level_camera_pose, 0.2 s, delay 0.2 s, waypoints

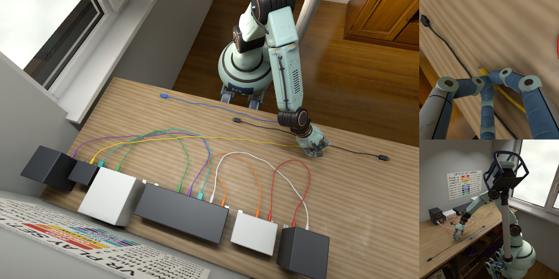R 394 840 331, 61 78 -15, -75 63 19, 0, tips 0 -4 140, 10 2 144, -10 2 144. Base. Camera 1649, -5 91 41, 100 6 0
R598710333561578485425563519000t500500500i500500500m500500500 B500500500

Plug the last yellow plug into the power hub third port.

R598705333561578485425563520023t500515489i470487475m530486474
